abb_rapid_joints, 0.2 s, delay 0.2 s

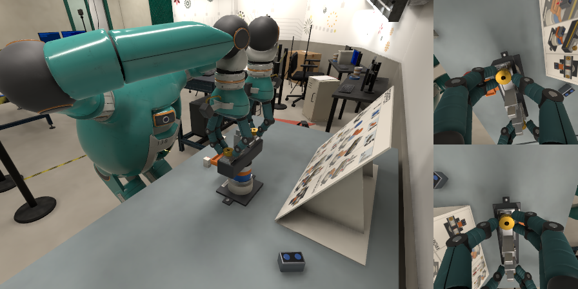R joints 130 74 -82 103 -68 95 70, 485 -200 172, 0 0 -100, -98 20 0, 21, tips 0 -20 145, 12 17 146, -12 19 146. L joints 134 28 -78 68 -71 97 41, 510 -72 172, 0 0 -100, 87 -50 0, 22, tips 0 18 145, 12 -22 147, -12 -20 146. Torso joints 393. Base. Camera 651 -602 433, -38 78 -50, 90 43 -2
T_ROB_R: MoveAbsJ [130.1,74.0,-82.3,103.2,-67.6,95.1,69.8], vmax, fine, tool0;
T_ROB_R: g_MoveTo 21.1;
T_ROB_R: Set_thumb [0.0,-20.1,144.9];
T_ROB_R: Set_index [11.5,17.5,145.8];
T_ROB_R: Set_middle [-11.5,18.8,145.8];
T_ROB_L: MoveAbsJ [134.3,28.1,-78.3,68.4,-71.2,96.6,40.5], vmax, fine, tool0;
T_ROB_L: g_MoveTo 21.9;
T_ROB_L: Set_thumb [0.0,18.2,145.1];
T_ROB_L: Set_index [11.5,-21.9,146.5];
T_ROB_L: Set_middle [-11.5,-19.6,146.1];
Set_torso [393.2];
Set_base [0.0,0.0,0.0];

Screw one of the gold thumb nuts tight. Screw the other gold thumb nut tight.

T_ROB_R: MoveAbsJ [127.0,73.6,-77.7,103.2,-68.6,97.3,21.9], vmax, fine, tool0;
T_ROB_R: g_MoveTo 4.1;
T_ROB_R: Set_thumb [0.0,-14.8,143.1];
T_ROB_R: Set_index [11.5,14.5,145.0];
T_ROB_R: Set_middle [-11.5,15.6,144.9];
T_ROB_L: MoveAbsJ [136.8,29.0,-82.5,69.2,-67.7,94.0,88.9], vmax, fine, tool0;
T_ROB_L: g_MoveTo 15.7;
T_ROB_L: Set_thumb [0.0,16.3,145.1];
T_ROB_L: Set_index [11.5,-16.4,146.5];
T_ROB_L: Set_middle [-11.5,-16.7,146.1];
Set_torso [392.2];
